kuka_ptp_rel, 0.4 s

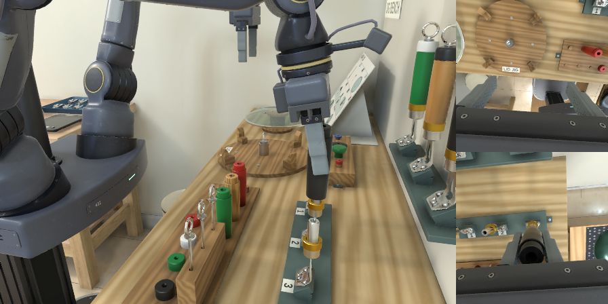R joints -4 43 11 60 -31 71 19, 635 -177 231, 20 0 -98, 0 -100 0, 31. L joints -11 9 -11 86 -18 85 2, 428 294 321, 0 0 -100, 0 -100 0, 110. Torso joints 506. Base. Camera 637 -640 421, -26 89 -37, 96 27 -3

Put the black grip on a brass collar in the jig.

R: PTP_REL {A1 1.15, A2 2.10, A3 -0.99, A4 3.59, A5 -0.55, A6 -5.27, A7 1.03}
R: GRIP(0.0)
